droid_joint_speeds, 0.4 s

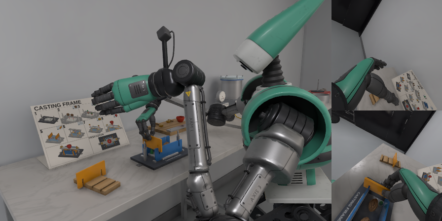R joints 62 39 -34 87 90 -88 -24, 536 -147 110, -21 16 -96, 47 88 5, 1, tips 15 38 124, 23 54 125, 5 53 126, -10 42 56, -22 41 51. L joints 39 42 18 141 49 -93 109, 465 253 373, 68 -70 -23, -69 -71 14, 96, tips 15 12 123, 21 -106 124, 4 -106 125, -13 -107 122, -28 -104 102. Torso joints 227. Base. Camera 156 823 455, 29 -93 -21, -96 -29 -4

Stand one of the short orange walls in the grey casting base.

[-0.05, 0.00, -0.01, 0.01, -0.02, 0.04, -0.03, 1.00, -0.003, -0.002, 0.002, 0.000, 0.000, 0.000, 0.000, 0.000, 0.000, 0.001, 0.004, -0.004, 0.000, 0.000, 0.000, 0.00, 0.00, 0.00, 0.00, 0.00, 0.00, 0.00, 0.00, 0.000, 0.000, 0.000, 0.000, 0.000, 0.000, 0.000, 0.000, 0.000, 0.000, 0.000, 0.000, 0.000, 0.000, 0.000, 0.000, 0.000, 0.000, 0.000]
